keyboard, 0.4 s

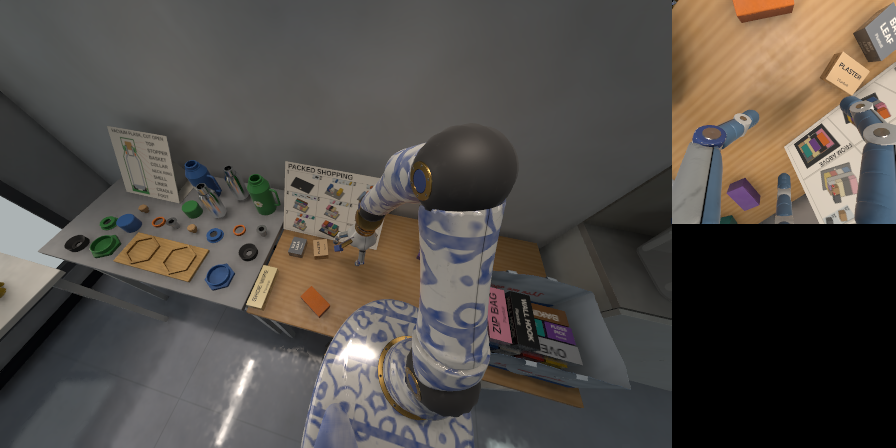R 70 687 359, -9 100 3, -8 -4 100, 112, tips 0 -41 151, 66 38 147, -65 38 147. Base. Camera 848, 0 83 57, 100 0 0

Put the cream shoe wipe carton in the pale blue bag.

> a94 f22 s3 i1 q19 l2 x1
